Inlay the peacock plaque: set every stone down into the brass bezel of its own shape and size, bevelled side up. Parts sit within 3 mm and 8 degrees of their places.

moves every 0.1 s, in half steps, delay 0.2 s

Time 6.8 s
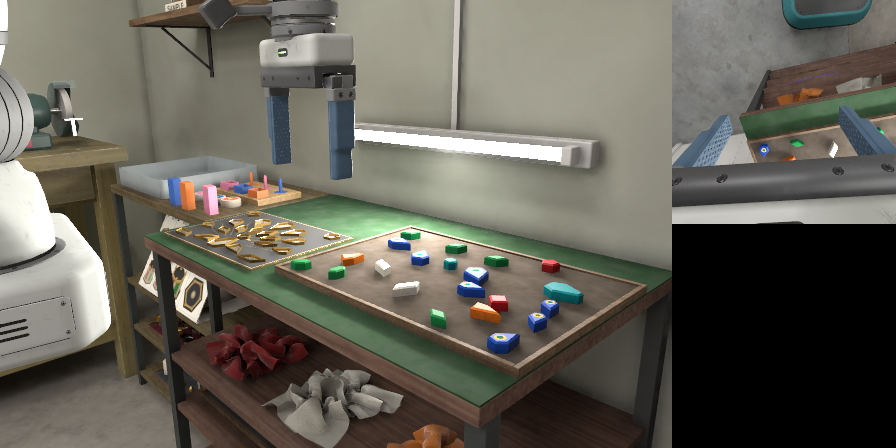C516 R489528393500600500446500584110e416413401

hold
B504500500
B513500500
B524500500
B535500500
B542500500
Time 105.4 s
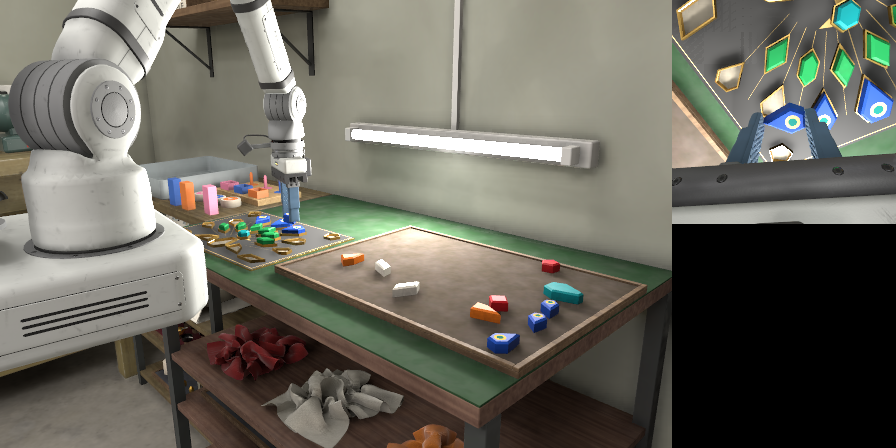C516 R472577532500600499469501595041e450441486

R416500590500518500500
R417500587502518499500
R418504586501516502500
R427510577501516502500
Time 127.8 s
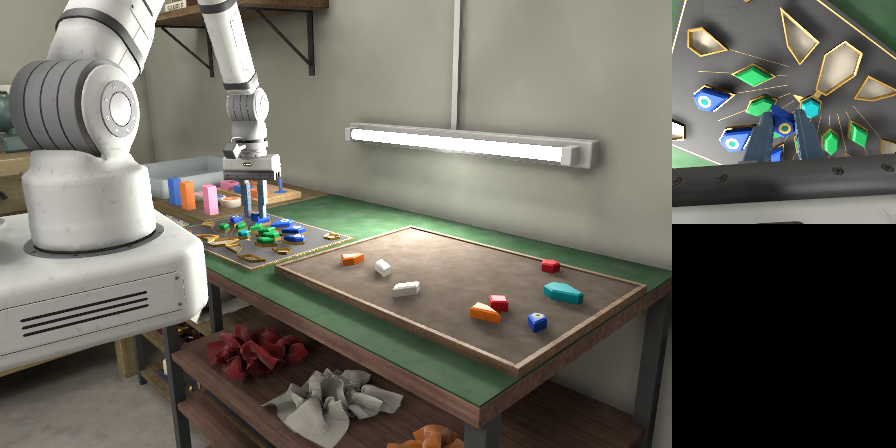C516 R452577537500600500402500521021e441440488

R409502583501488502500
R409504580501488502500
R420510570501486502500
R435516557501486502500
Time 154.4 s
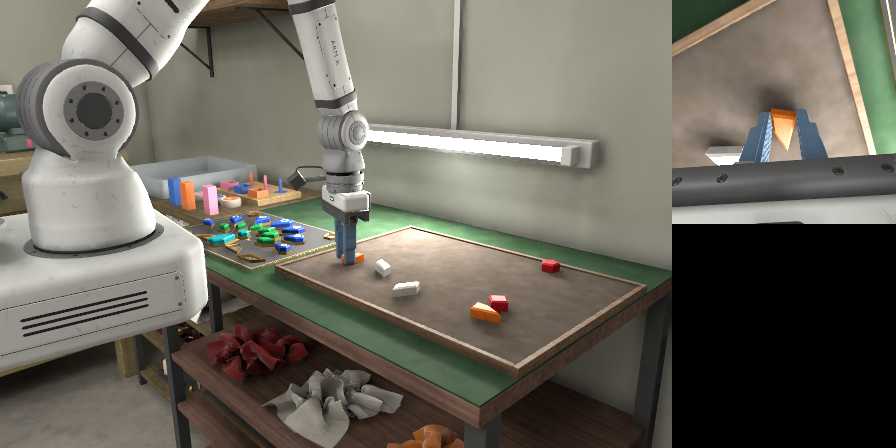C516 R501586489499600500465500594024e475441467

R500490500
R497480502500496500500
R492470503500486500500
R484466511499474498500
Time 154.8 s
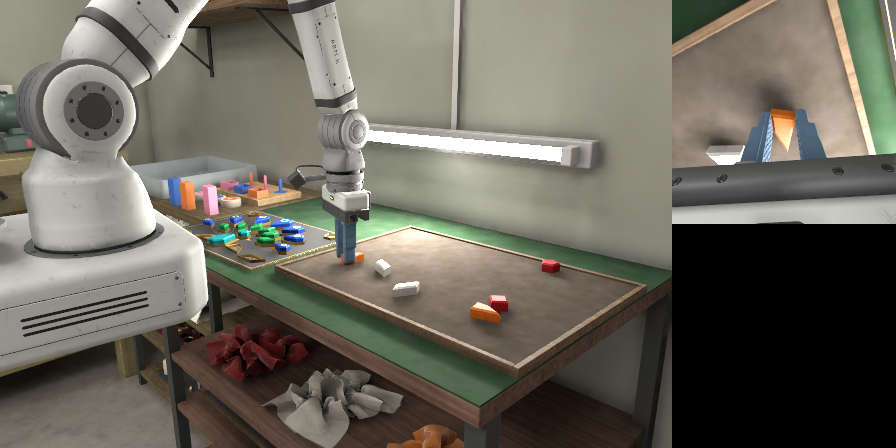C516 R501586489499600500465500594023e475441467

R470468521500464500500
R459474529500460500500
R453482530500458500500
R451488534500458500500
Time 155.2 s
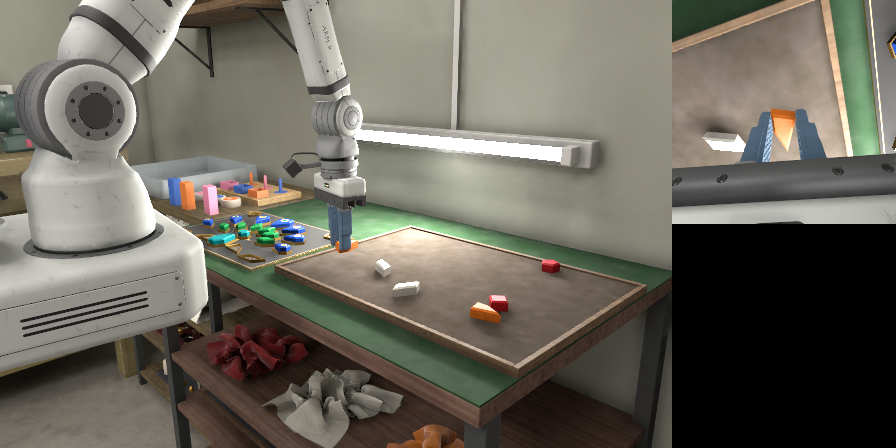C516 R498580491500600500451500587023e470436465

R451494534500458500500
R451496534500458500500
R451498534500458500500
R449498535501458502500
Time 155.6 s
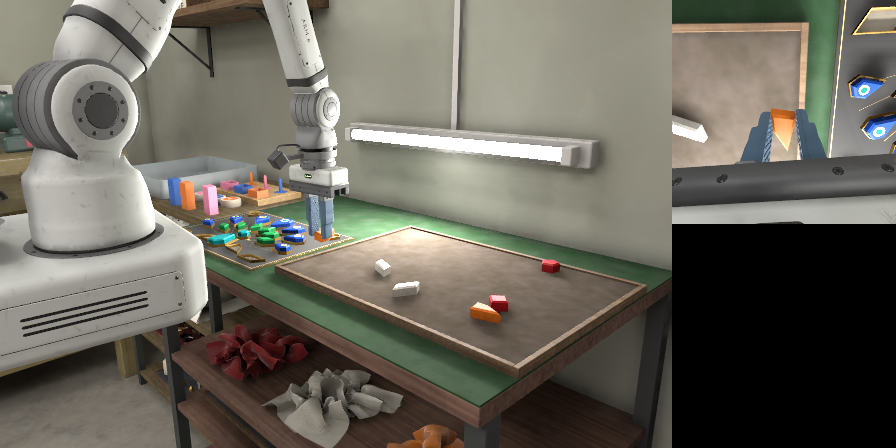C516 R488577498500600500428500569023e463434468

R449500535501460502500
R450500533500460500500
R451500534500458500500
R451498534500458500500
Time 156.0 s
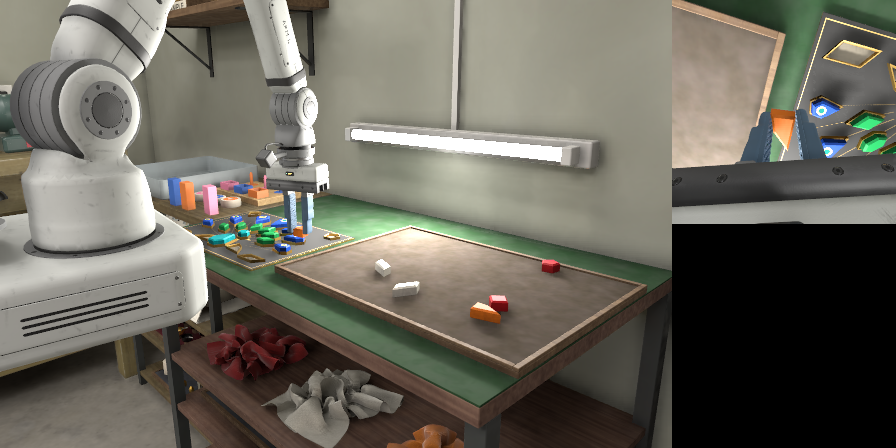C516 R479577504500600500411500546023e457434473

R451498534501458502500
R451500534500458500500
R451500534500458500500
R451500534500458500500
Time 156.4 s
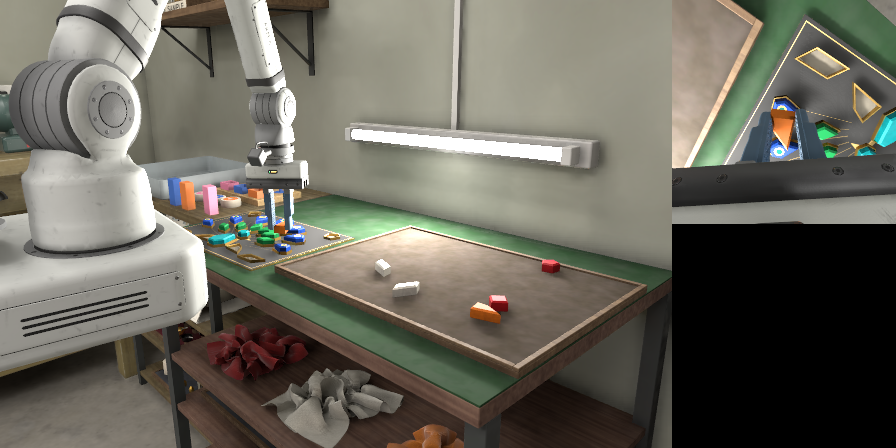C516 R469577511500600500402500518023e450434477

R451498534501460502500
R451500534501460502500
R450500533500458500500
R450500533500458500500
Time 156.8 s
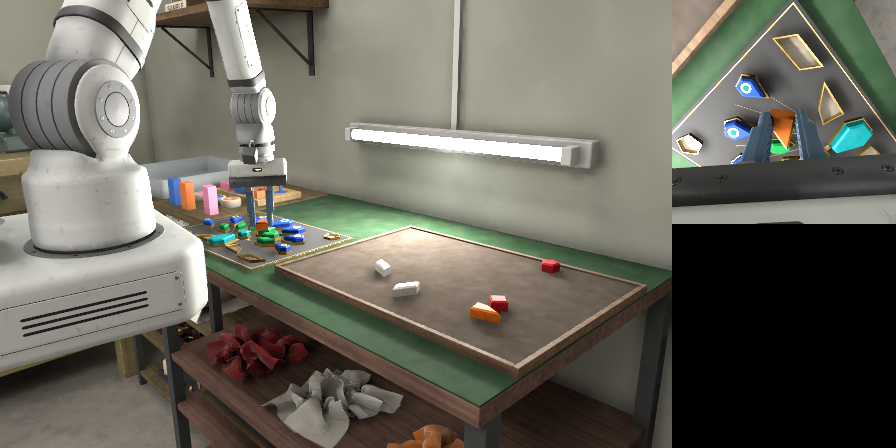C516 R459577518500600500401500489023e444435480

R451498534500458500500
R451500534500458500500
R451500534500458500500
R451500534500458500500
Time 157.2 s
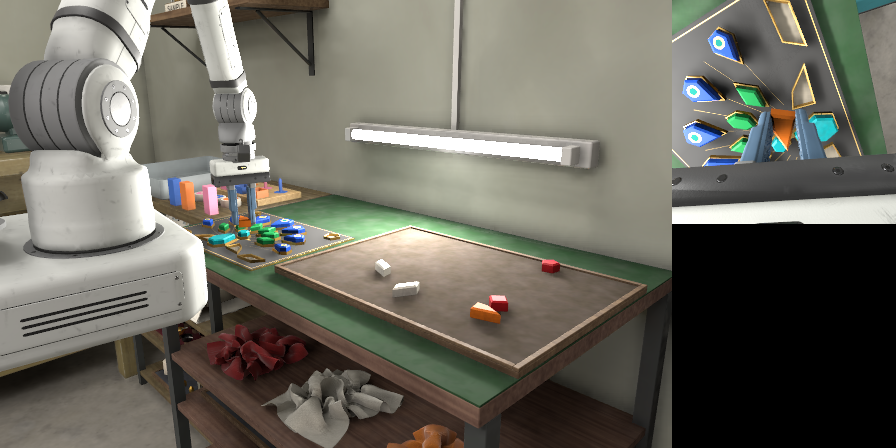C516 R449577525500600500408500461023e438436484

R451502534501460502500
R451506534501460502500
R451508531500458500500
R456510531500458500500
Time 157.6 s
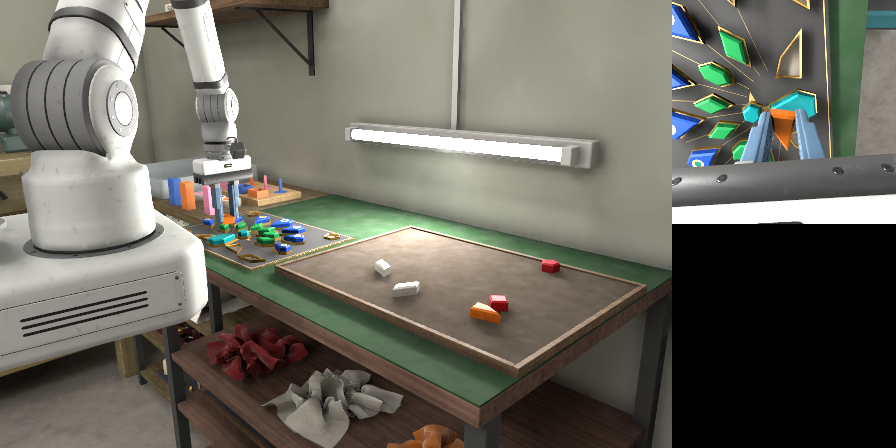C516 R439577532500600500423500436023e432437487

R461516525500458500500
R474518518500464500500
R487516509500472500500
R497512502501482502500
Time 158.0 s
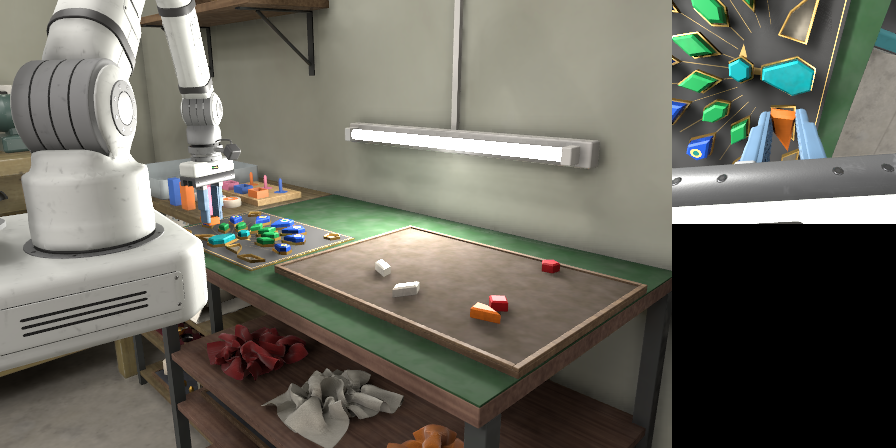C516 R430579538500600499445500417023e426441491

hold
hold
hold
R500510500
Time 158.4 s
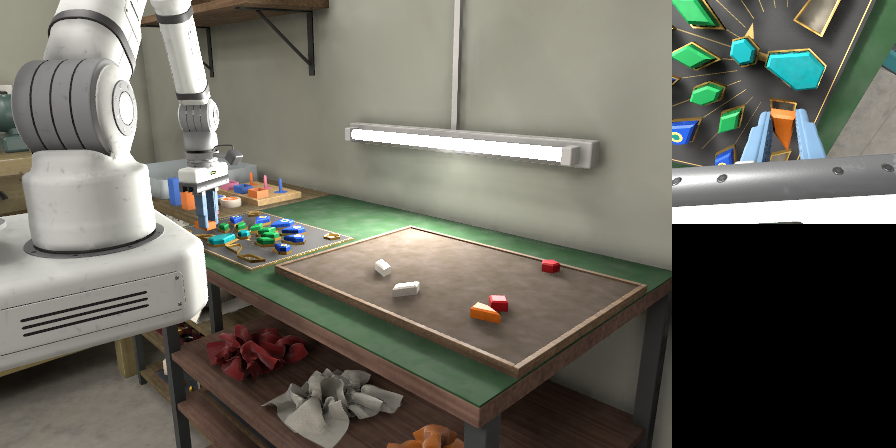C516 R429582539500600500457500410023e426443493

R500518500499502498500
R500524500
R500520500
R500518500
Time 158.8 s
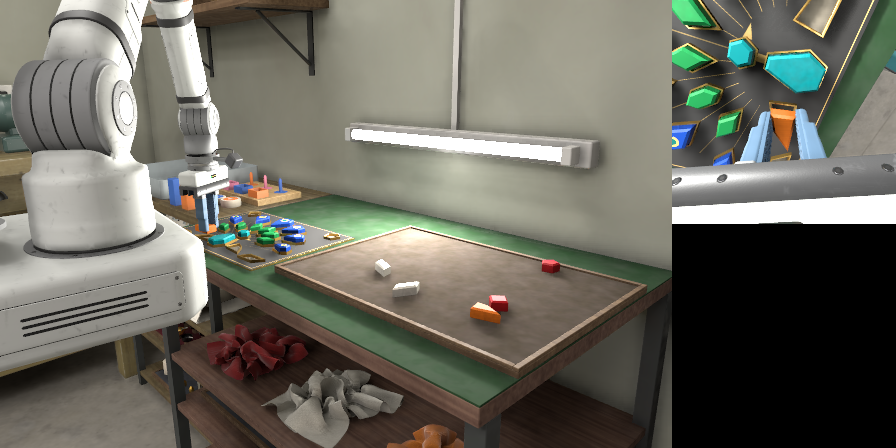C516 R429584539500600499456500410023e426444494

R500514500
R500510500
hold
hold
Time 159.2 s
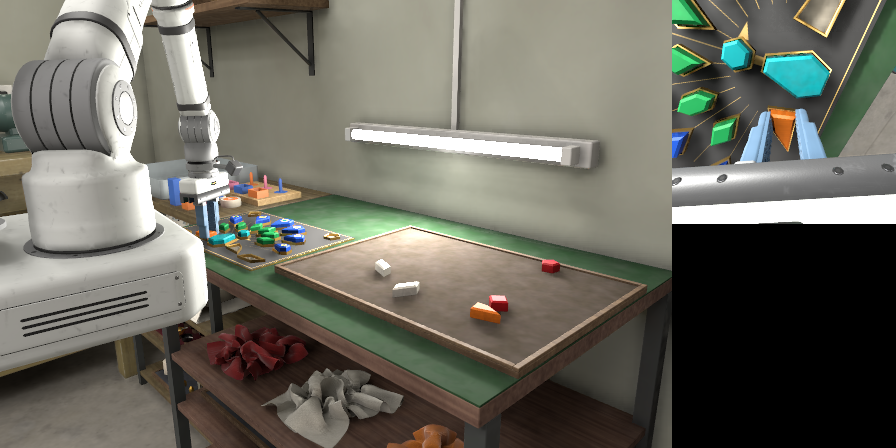C516 R429588539500600499456500410023e426447496

R500502500500500500510
R500502500500500500509
hold
hold
R500492500
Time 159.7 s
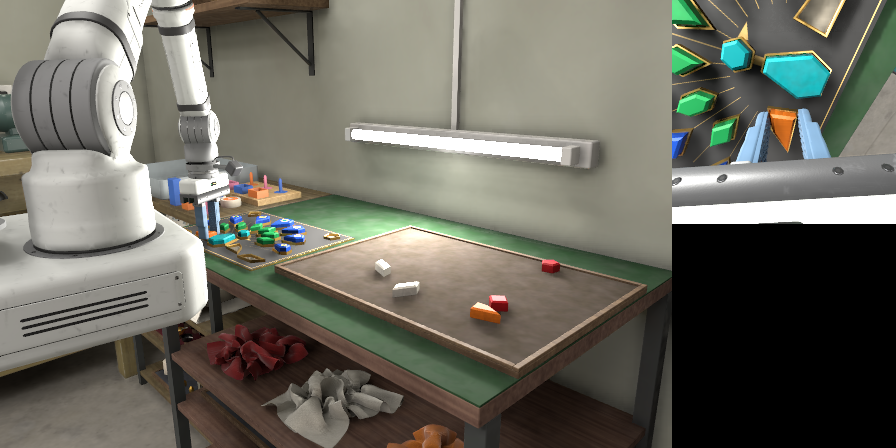C516 R429588539500600499456499410032e426447497

R500478500
R510464493501504502500
R526452477500508500500
R551454457500516500500
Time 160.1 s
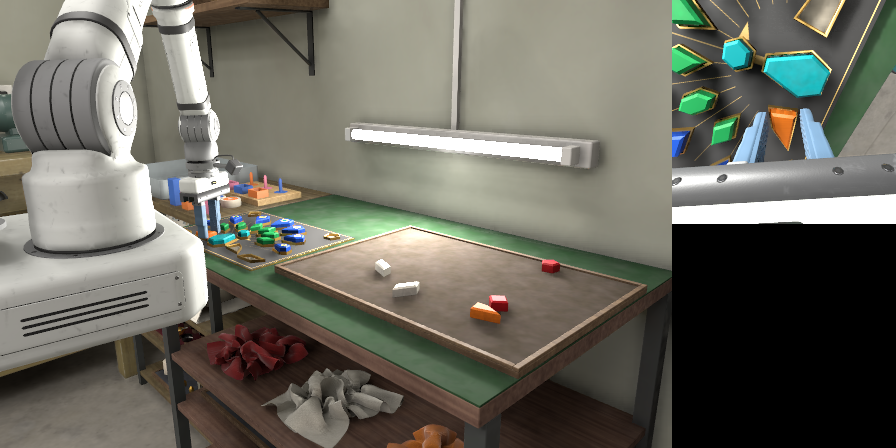C516 R429587539500600499456500410032e426446496

R574464441500522500500
R589480428500526500504
R596490424500526500500
R597498423500526500500
